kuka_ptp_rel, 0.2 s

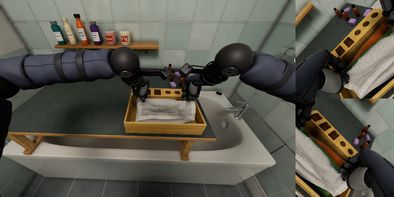R joints 96 52 -72 122 75 -89 60, 482 -163 162, -5 0 -100, 98 17 -5, 0, tips 12 49 121, 23 59 127, 4 51 124, -13 49 122, -27 51 109. L joints 106 28 -88 112 75 -82 73, 493 19 150, -5 1 -100, -97 23 5, 0, tips 16 -46 120, 20 -62 125, 4 -61 124, -13 -56 122, -27 -58 109. Torso joints 540. Base. Head 0 40. Camera 135 0 461, 76 0 -64, 0 -100 0

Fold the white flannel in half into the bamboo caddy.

R: PTP_REL {A1 -0.67, A2 0.04, A3 -0.39, A4 0.16, A5 -0.64, A6 0.28, A7 0.03}
L: PTP_REL {A1 -0.40, A2 -0.16, A3 -0.26, A4 -0.23, A5 -0.48, A6 0.27, A7 -0.02}
L: GRIP(0.0)
